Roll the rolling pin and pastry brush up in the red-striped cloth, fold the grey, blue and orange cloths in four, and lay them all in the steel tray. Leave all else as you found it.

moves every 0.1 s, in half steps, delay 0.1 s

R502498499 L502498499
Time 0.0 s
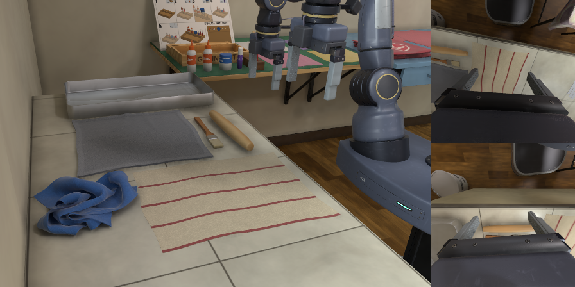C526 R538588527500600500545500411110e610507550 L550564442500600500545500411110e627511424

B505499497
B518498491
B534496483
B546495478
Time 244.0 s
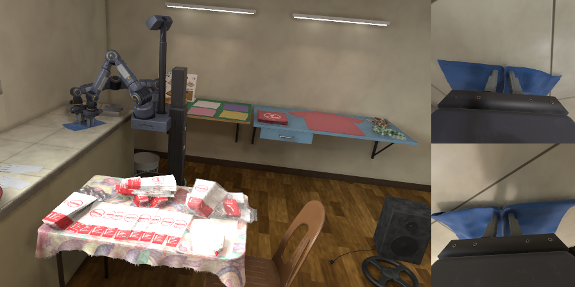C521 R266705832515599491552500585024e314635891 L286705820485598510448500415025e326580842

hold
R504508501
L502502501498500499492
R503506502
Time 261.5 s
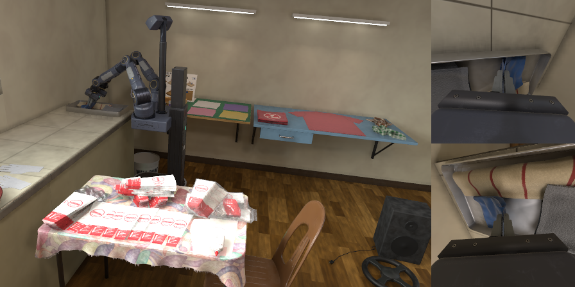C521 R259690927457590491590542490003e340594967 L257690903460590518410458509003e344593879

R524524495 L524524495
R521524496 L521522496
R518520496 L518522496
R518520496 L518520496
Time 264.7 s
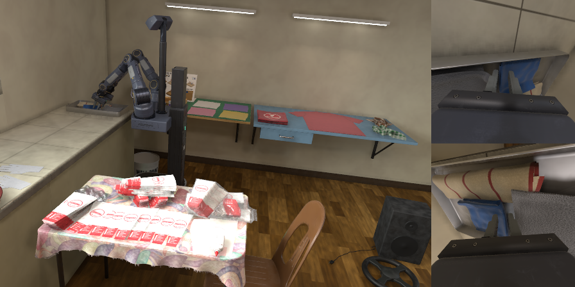C521 R272692926457590490590542490022e346588966 L270692902461590518409459510022e351587879

R515434496500500493500 L515434496499500494500
R514430495500500493500 L512430497499500494500
R509454494 L508452496
R504486498
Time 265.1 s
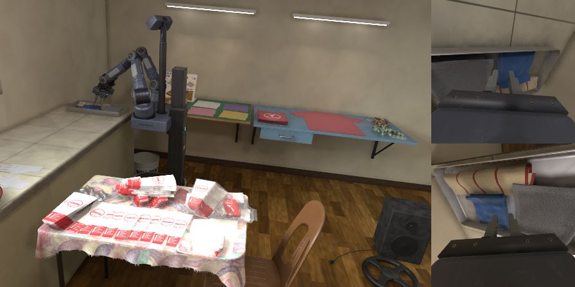C521 R275680926461592490592538490022e352583967 L272680902464592518408462510022e358583877

R501498498
L501500498
R502494497500500500518 L502494494498500499518
R510480490502500497500 L503474472491498498500
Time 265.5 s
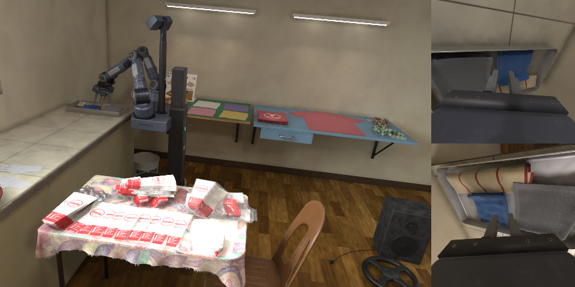C521 R275679926462592490592537490022e353583967 L272679902464592517408462510022e358583877

R518462486504502495500 L503452450484498498500
R522454481505502494500 L505442441480498497500
R523454480505502494500 L503444440478496496500
R522454481505502494500 L503444437476496495500e522504511
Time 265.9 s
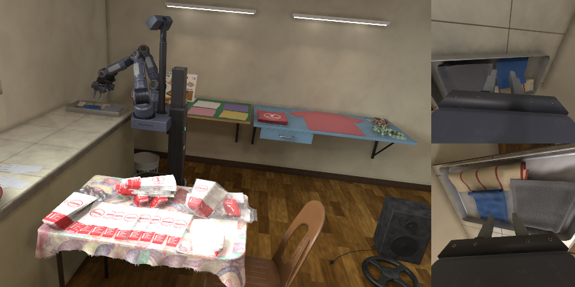C521 R279670922466594494594534490040e356578964 L273668890466594503407466513040e363581877

R522456481506502495500 L502444434475498496500e520512517
R520460483506502495500 L504444435477498498500e518514519
R519462482505502494500 L503444432478498496500e513518520
R519468482505502494500 L503446432478498496500e508524523
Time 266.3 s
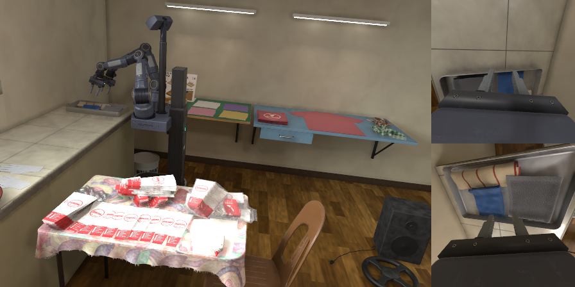C521 R283662919469595498595531490040e360574961 L273657878469594488406471516040e368583881

R519472482505500494500 L502448431477496498500e502526524
R518478483505502494500 L503450430477496498500e497524520
R515482484506502495500 L503452430478498496500e493526520
R513488482 L503452430480498497500e490528520
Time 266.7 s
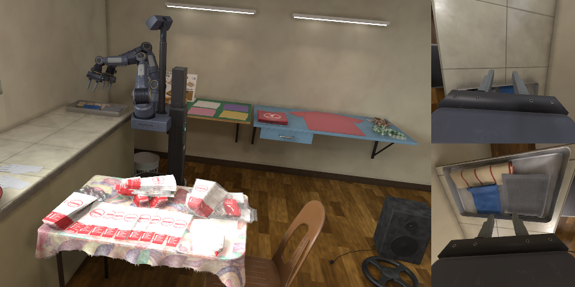C521 R286657916474596501596526490040e360573959 L274646863472592472405477519040e368588885

R513490480501500498500 L503452427483500500500e490518513
R514492481500500497500 L504454425483500500500e489508504
R512492481500500497500 L504454425483500500500e485512504
R512492481500500497500 L503454427483500500500e481514506
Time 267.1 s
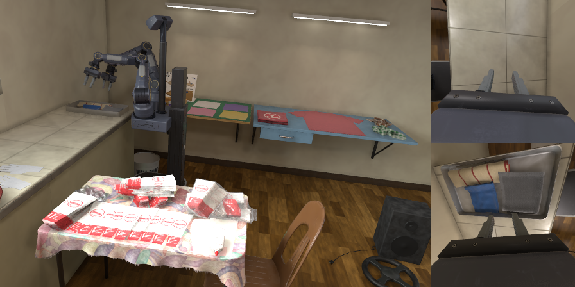C521 R289655912475597502596525490040e360572957 L274636848473588460404480522040e366591887

R513492482 L504454425483500500500e478516506
R513494482 L503454422484500501500e475516504
R512494481500500497500 L503456422484500501500e470518503
R510494483 L503456422483500500500e471508498
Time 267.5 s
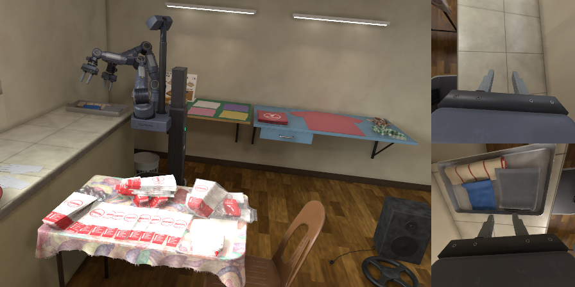C521 R291654909477597502597523490040e360571956 L274626832473582450404483524040e361594888

R510494483 L503458422483500500500e474498491
R512494484501500498500 L505458421483500500500e469504491
R512494481500500497500 L505458421484500498500e466508492
R509494482 L503458420483500500500e468498486
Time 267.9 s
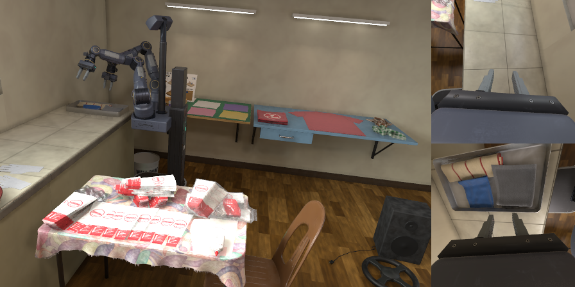C521 R293653905478598502597522490040e359571955 L275617815474576440404488526040e355595886

R510496483 L504458418484500501500e474490481
R510496483501500498500 L507458415484500501500e474486478
R510496483500500497500 L505460416483500500500e474486478
R508496483 L504462418483500500500e466498479
